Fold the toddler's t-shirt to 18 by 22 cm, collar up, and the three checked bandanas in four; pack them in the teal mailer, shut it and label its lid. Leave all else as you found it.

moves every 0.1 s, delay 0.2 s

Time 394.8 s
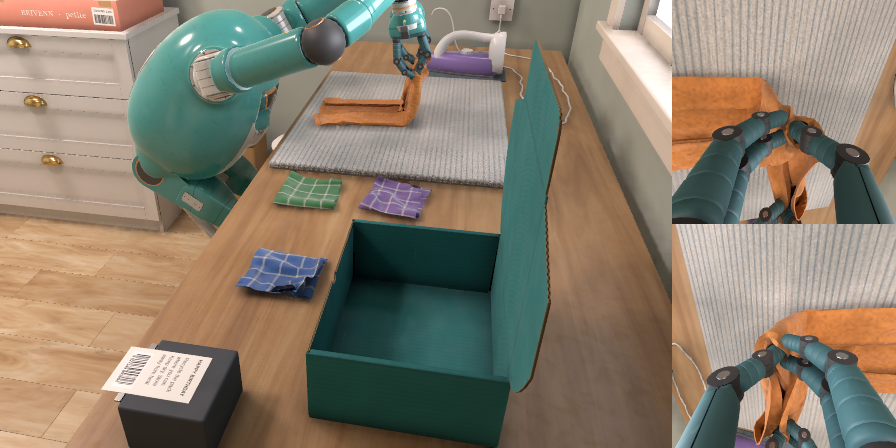C532 R546612617522598498403522511000t500493646i512505646m488503646e491581561 L550615650522598498597478489000t500513645i512496646m488498647e523572724

R500500500
hold
hold
B492499500
B477497500
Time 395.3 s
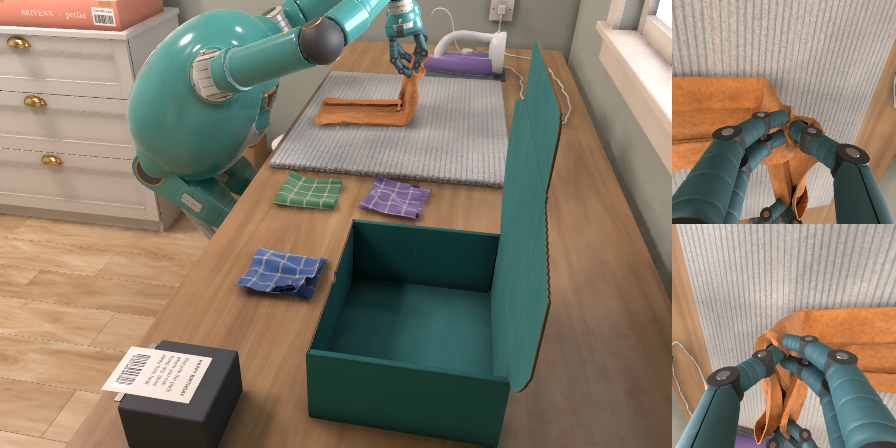C532 R545612617522597498403522511000t500493646i512505646m488503646e491581560 L549614650523597498597477489000t500513645i512496646m488498647e523571724

B461495500
B452494500
B451494499
B459495499
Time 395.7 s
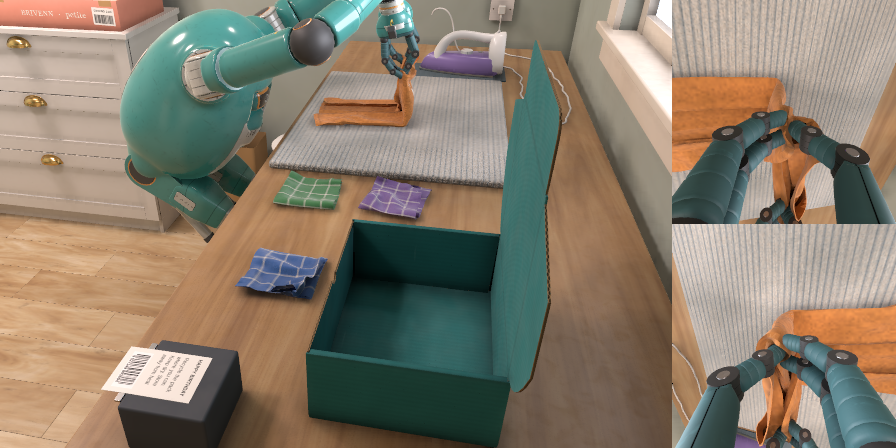C532 R534612618522598498403522511000t500493646i512505646m488503646e477581562 L538615651522597498597478489000t500513645i512496646m488498647e508571725

B473496500
hold
hold
hold
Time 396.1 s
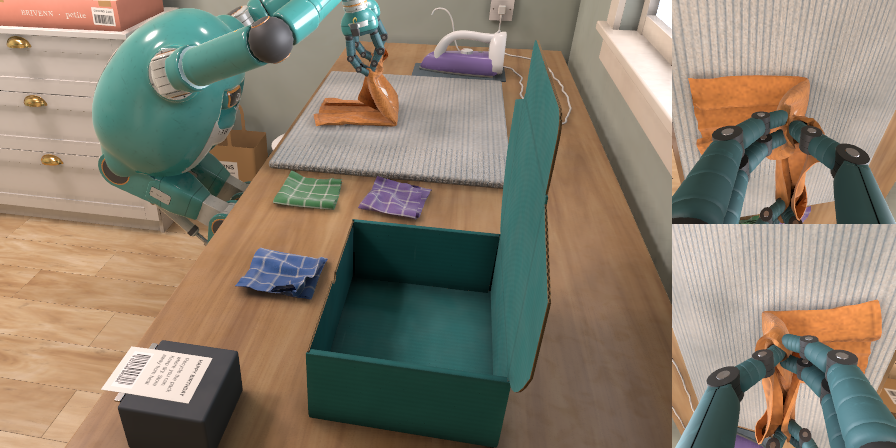C532 R517612619523597498403523511000t500493646i512505646m488503646e464581563 L521614652523597498597477489000t500513645i512496646m488498647e495571726

hold
hold
hold
hold
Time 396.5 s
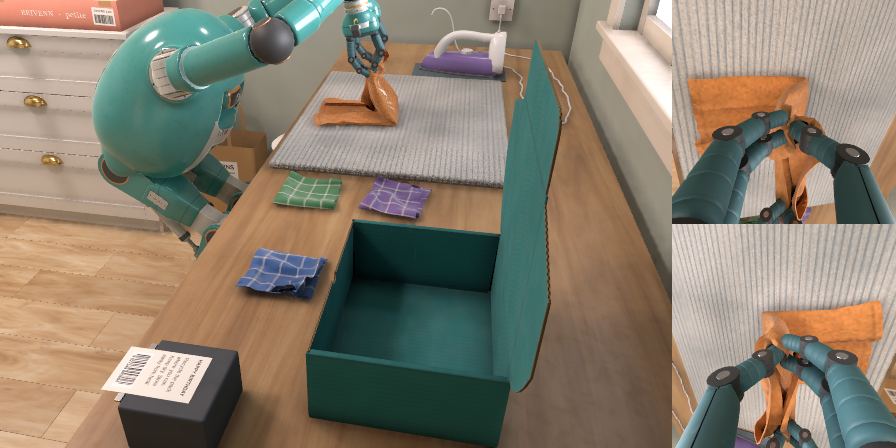C532 R519612619522597498403522511000t500493646i512505646m488503646e465581563 L523614652523597498597477489000t500513645i512496646m488498647e496571726

hold
hold
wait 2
R498502501500500499500 L498502501500500499500
R496505501500500498500 L495505501500500498500
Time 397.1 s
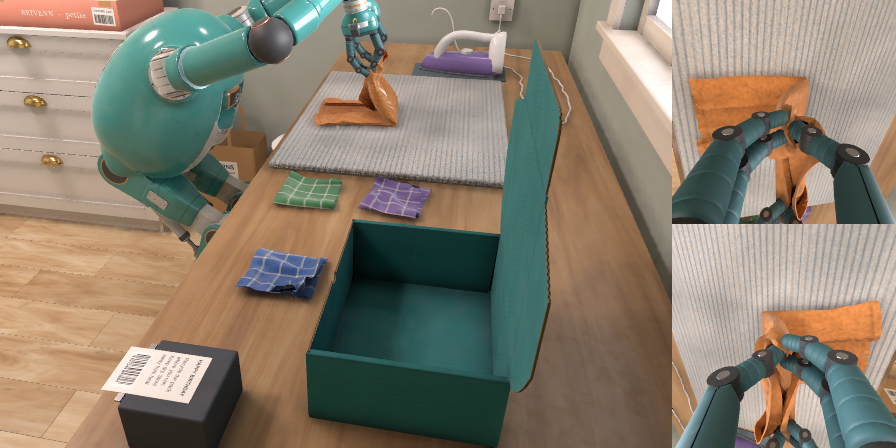C532 R519612619522597498403522511000t500493646i512505646m488503646e464581563 L522614652523597498597477489000t500513645i512496646m488498647e496571726

R494509501500500497500 L492509502500500497500
R492512502500500496500 L490512503500500496500
R491514503499500495500 L489514503499499495500
R491515503499500495500 L488516502499499495500
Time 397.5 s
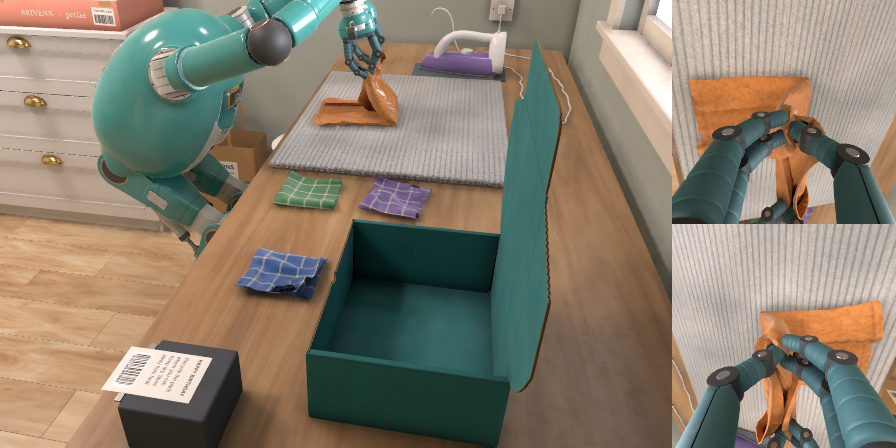C532 R517615619526597498404526511000t500493646i512505646m488503646e463583560 L520617653526597498596474489000t500513645i512496646m488498647e496572728

R491517502500500496500 L488517502499500495500
R492517501500500496500 L490517502500500495500
R492517501499500495500 L491517501500500496500
R491518501500500495500 L490518501500500496500
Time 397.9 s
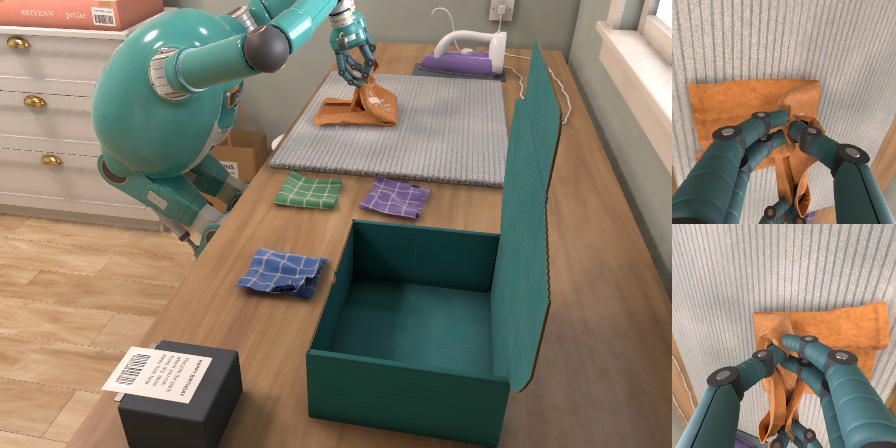C532 R513622620533594497406533511000t500493646i512505646m488503646e462586556 L515624654533594497594466489000t500513645i512496646m488498647e496573731

R492518500500500496500 L491518501500500495500
R494518500500500496500e497504495 L493518500499500495500
R495518501499500496500 L496518500499500496500
R496516501500500496500 L497517501500500496500e502503497
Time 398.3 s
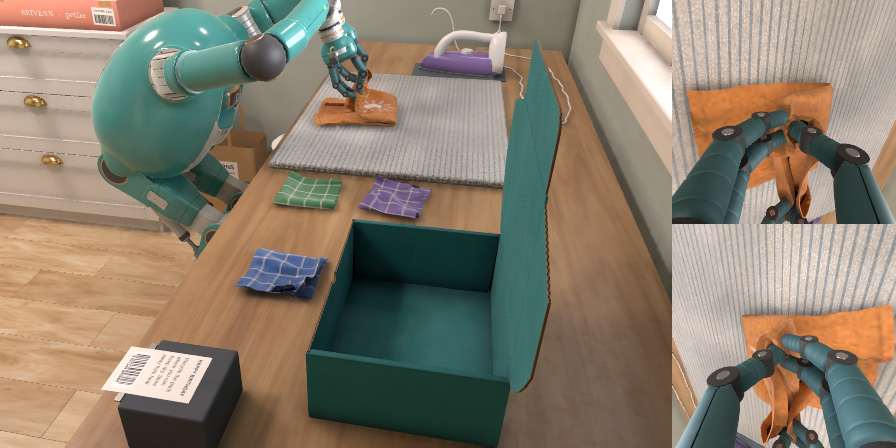C532 R510630621539592496409540511000t500493646i512505646m488503646e461589553 L511632654540592496591460489000t500513645i512497646m488498647e497575731

R498513500500500497500 L498513500500500497500e501501497
R499509500500500498500 L499508499500500498500
R499505500 L499505500
L500502501
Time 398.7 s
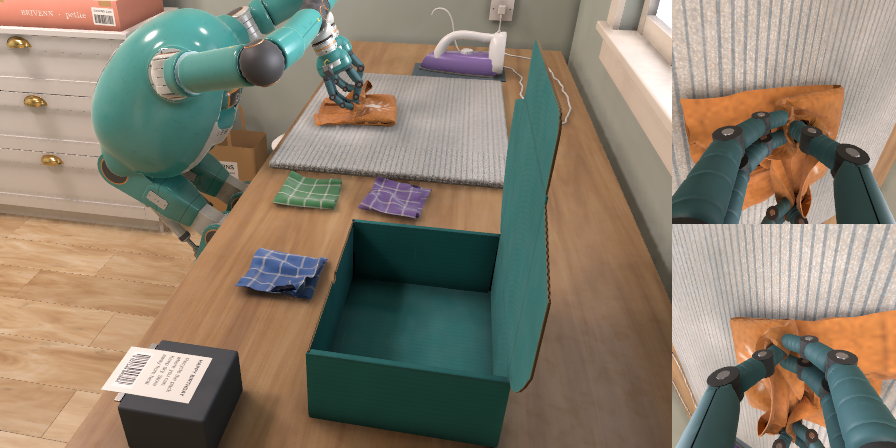C532 R509636621544590496411545511000t500493646i512505646m488503646e460591552 L510638654545589496589455490000t500513645i512497646m488498647e498576730

hold
hold
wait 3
L501499500
hold
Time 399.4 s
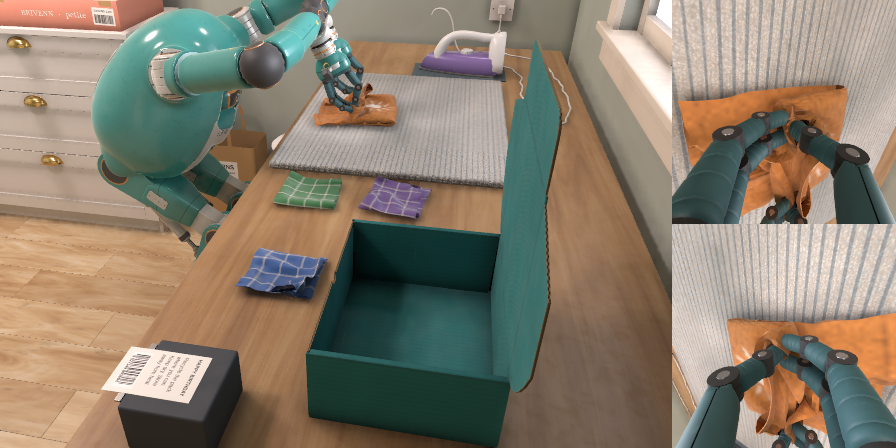C532 R509637621545589496411545511000t500493646i512505646m488503646e460591552 L510639654545589496589455490000t500513645i512497646m488498647e498576730

hold
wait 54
R499502500500500499500 L499502501500500499500
R497503500500500498500 L497504502499500498500
R496504499499500497500 L496505502499500497500
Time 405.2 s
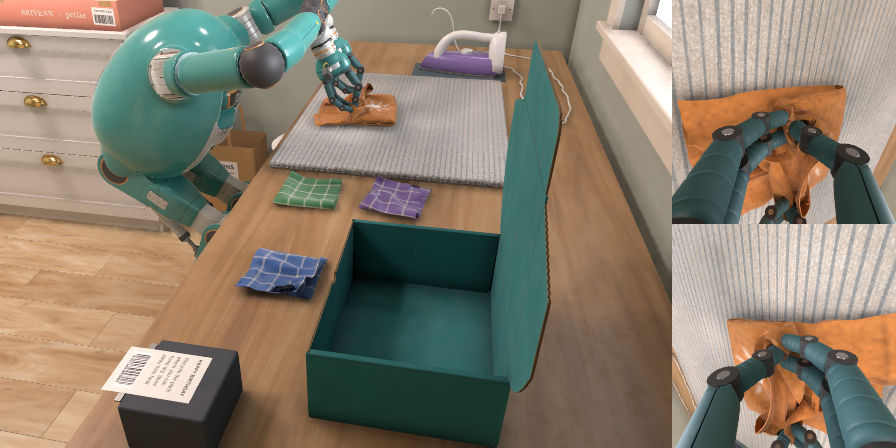C532 R509637621545589496412545511000t500493646i512505646m488503646e460591552 L510639654545589496588454490000t500513645i512497646m488498647e498576730

R496504499 L497504501
R498503499500500499500 L498502500500500499500
hold
hold
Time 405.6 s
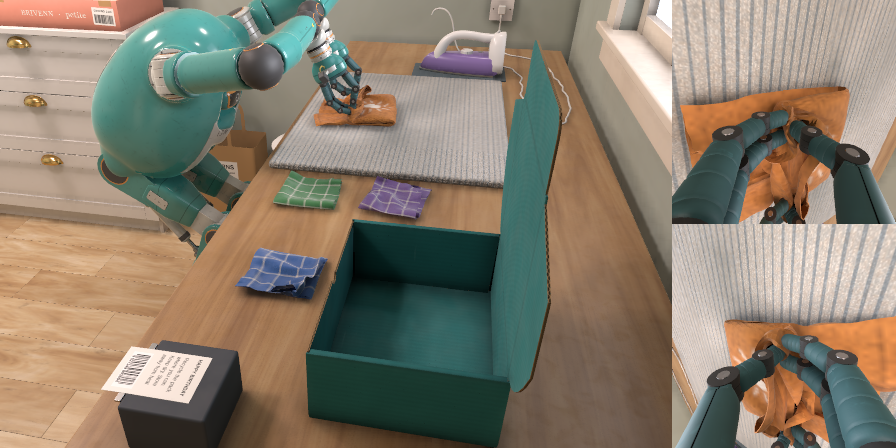C532 R507638620548588495413548510000t500493646i512505646m488503646e460592551 L509641655548588495587452490000t500513645i512497646m488498647e498577730

hold
R499500500500500501500t500529481i500478488m500479487 L500500500501500501500t500471483i500520489m500523486
R498500500500500502500t500513491i500492495m500494495 L500500500501500502500t500484491i500506495m500508493
R498501500500500504500t500490499i500512500m500515500 L500500500500500504500t500505498i500486500m500485499
R498501501501500505500t500479500i500522500m500523500 L499499500500500505500t500516500i500477501m500479500
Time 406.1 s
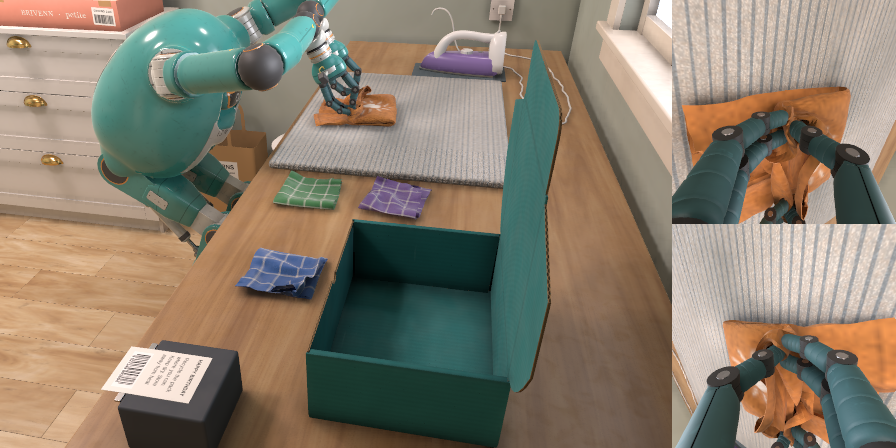C532 R507638620547588496412547510000t500493645i512505646m488503646e460592551 L509641655547588496588453490000t500513645i512496646m488497647e498577730

R497501501501500506500t500476501i500524501m500527501 L499499500500500506500t500519501i500475501m500474500
R497500500500500506500t500484501i500516501m500517501 L499500500501500506500i500484501m500483501
R497500500500500506500t500494500i500506500m500507500 L499500500501500506500t500505501i500494500m500492500
R497500500501500506500t500499500i500501500m500501500 L498499500500500506500
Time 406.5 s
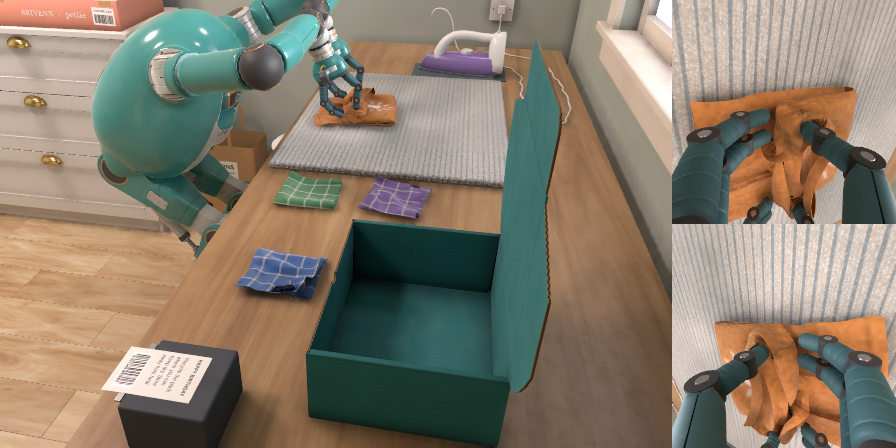C532 R506639621539592496409539511039t500471645i512527646m488527646e460592551 L508640655539592496591461490039t500529645i512473646m488474646e498578731

R497500500501500506500t500501500 L498499500500500507500t500499500
R497500500501500507500 L498500500501500507500t500499500
R497500501500500507500 L497500500501500506500
R497500500500500506500 L497500500501500506500
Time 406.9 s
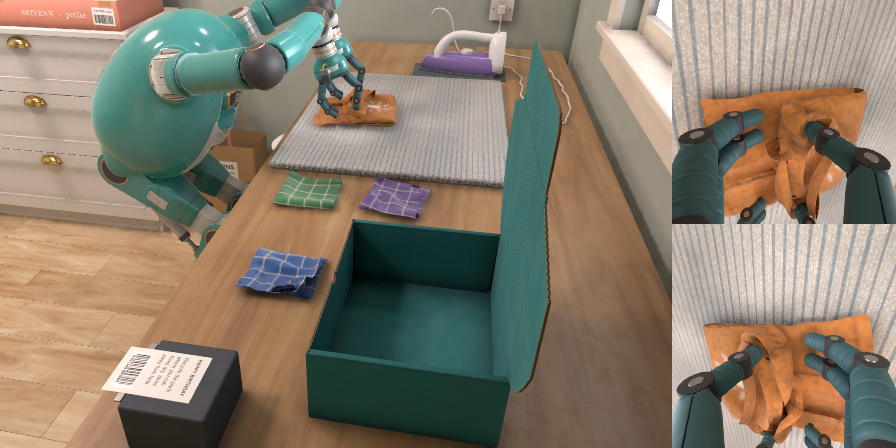C532 R504639621530595498405530511041t500470645i512528646m488528646e461592552 L507640655530595497595470489041t500530645i512472647m488472646e499579731

R498499500501500506500 L497500500500500506500
R498500500501500505500 L497500500500500505500
R498500501500500504500 L498500501500500504500
R498500501500500503500 L499500501501500503500
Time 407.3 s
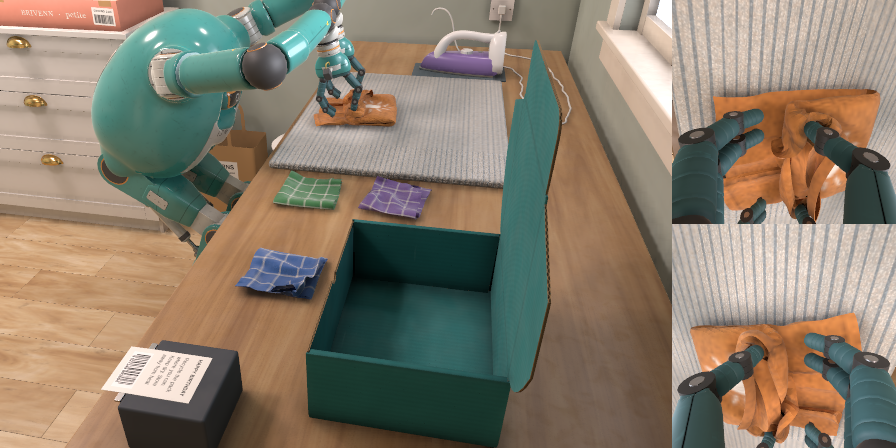C532 R503639621522598498403522511041t500471645i512528646m488528646e462592553 L506640655522598498597478489040t500529646i512472647m488472646e499579731

R500500500 L499500500
hold
hold
hold
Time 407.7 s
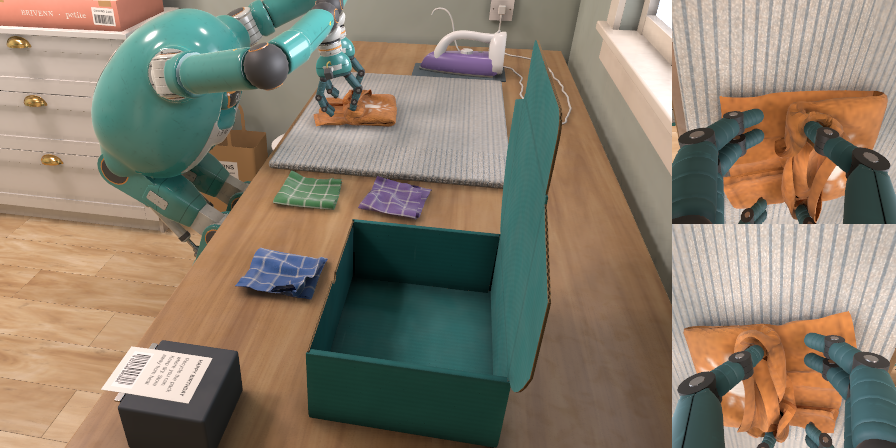C532 R502639621519598499402519511041t500471646i512528646m488528646e462592554 L505640655519598499598481489040t500529646i512472647m488472646e499580731

R499498500500500501500t500498500i500502500m500502500 L499498501500500501500t500502500i500498500m500498500
R498495500t500490500i500510500m500510500 L498496501t500510500i500490500m500490500
R497492501500500502500t500482500i500518500m500518500 L498493500500500502500t500518500i500482500m500482500e497493501
R498490501500500502500t500478500i500522500m500522500 L498492500500500503500t500522500i500478500m500478500e497493500
R499489501500500503500 L499491499500500503500e499497500
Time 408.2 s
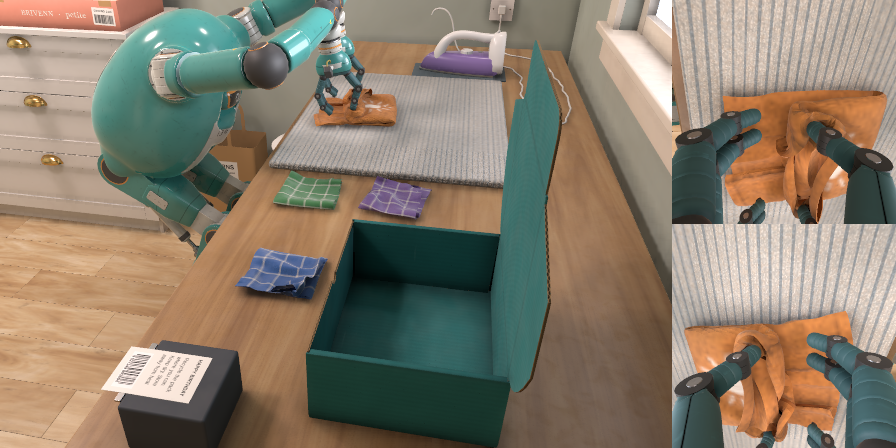C532 R501637621517598499402517511058t500462646i512537647m488537647e462591554 L504639655517598499598483489057t500538646i512463647m488464647e499578731

R500489500500500503500 L499490499500500503500
R502489500501500504500 L502490498500500504500
R504490500501500506500 L505489497501500506500
R507491500500500507500 L508490496501501507500m500499500
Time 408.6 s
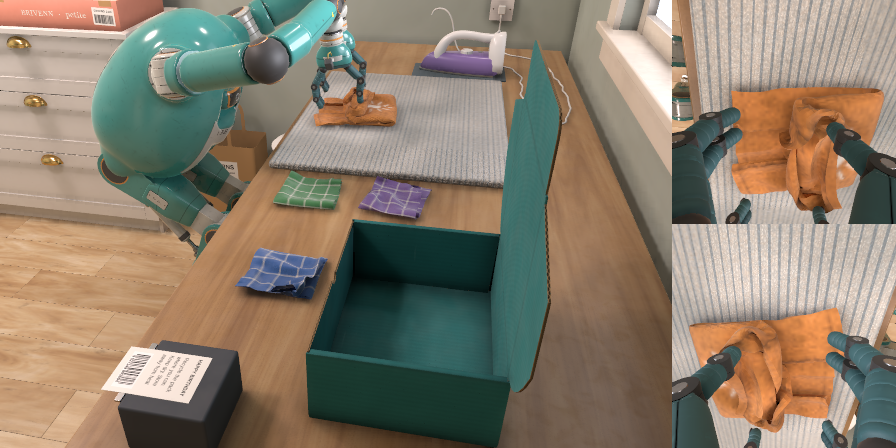C532 R501632621512599499401512511089t500446646i512552647m488552646e463589555 L504634655512599499599488489088t500553646i512448647m488448647e498577731

R509492501500500507500 L510492496501501507500
R510496501501500507500 L512496496500500508500
R510499500501500508500 L512499496500500508500
R512502500501500508500 L513502496501500507500
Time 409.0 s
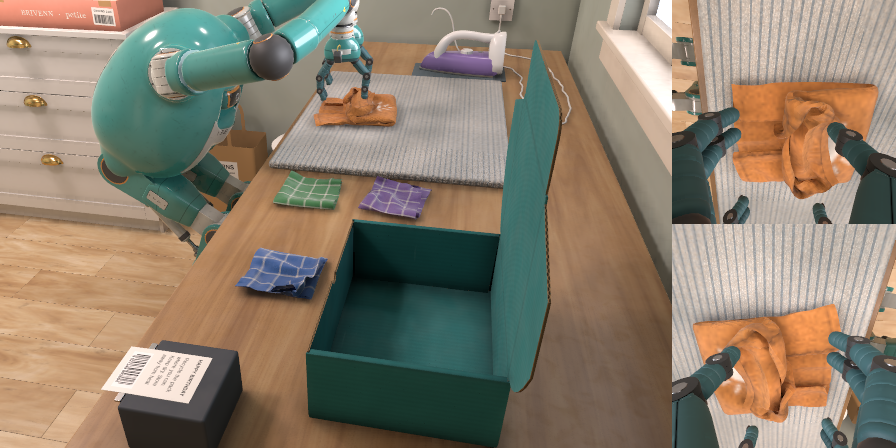C532 R504629622502600500401502511089t500446646i512552647m488552646e465589559 L508631653501600500599499488089t500554646i512447647m488447647e499578728

R512503501500500507500 L513503496501500507500
R510504501500500506500e506499511 L510504496501500507500
R506505500500500506500e505502508 L506505498500500506500
R503507500501500505500e504504505 L503507499500500504500
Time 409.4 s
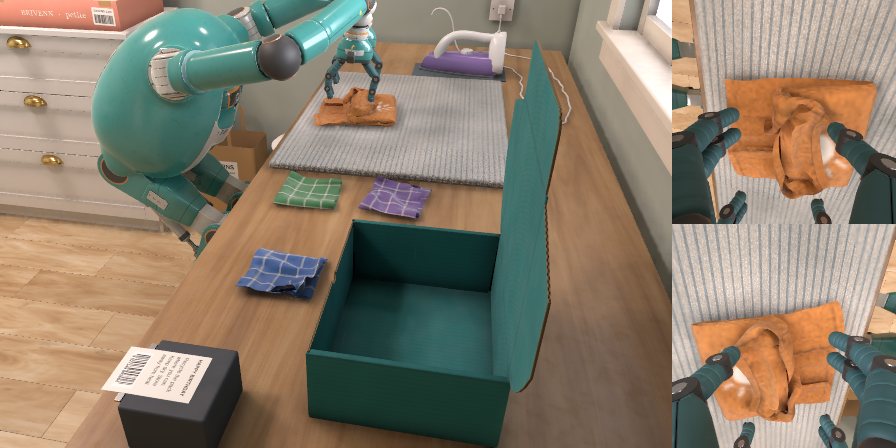C532 R509630622490600501401490511089t500446646i512552647m488552646e469590565 L513632651490599501599510489089t500554646i512447647m488447647e501582723

R502509500501500503500 L502508499500500503500
R501511500500500502500 L501511499501500503500
R500512500500500502500 L501511499
R500511500 L501510500500500501500
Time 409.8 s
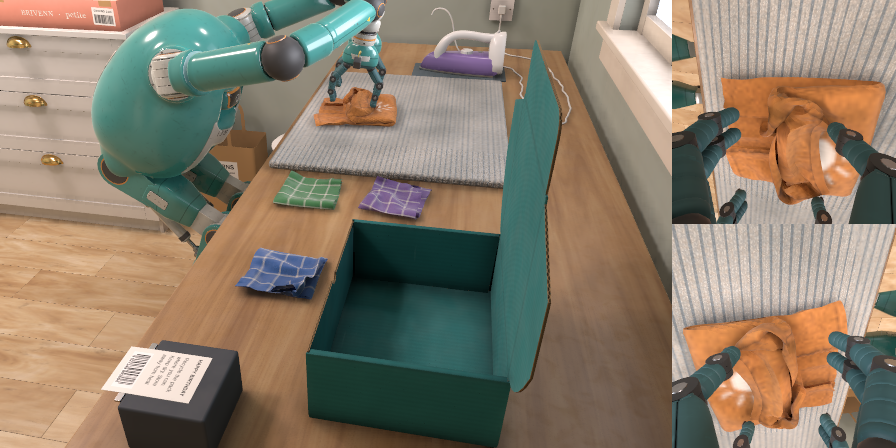C532 R510634622484599502402484511089t500446646i512552647m488552646e470592566 L514636651484599502598516489089t500554646i512447647m488447647e502585722

R500507500500500501500 L500507500500500501500
R500503500 L500504500
hold
hold
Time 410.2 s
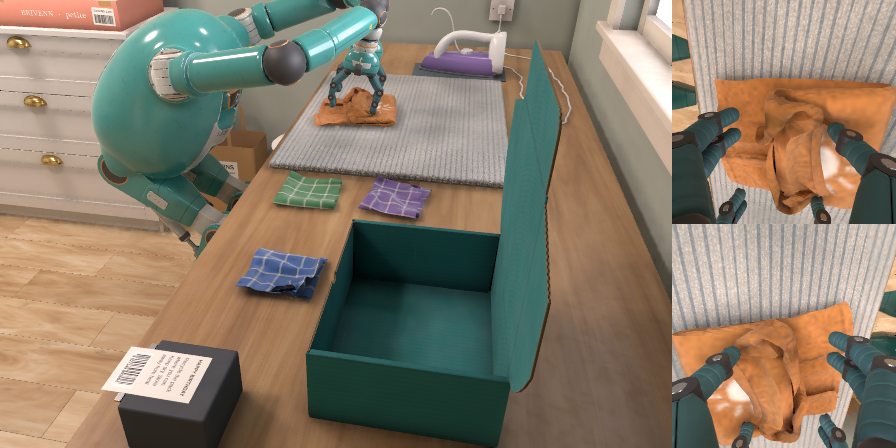C532 R510637622483598502402482511089t500446646i512552647m488552646e471594566 L514639651483598502598517489089t500554646i512447647m488447647e503586722

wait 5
R501499500501500500500 L501500500499500500500
R503498500502500500500 L501499500498500500500
R505496500503500500500 L502499501497500501500
R506495500503500500500 L502500500496500501500
R508497501503500500500 L503500500496499500500
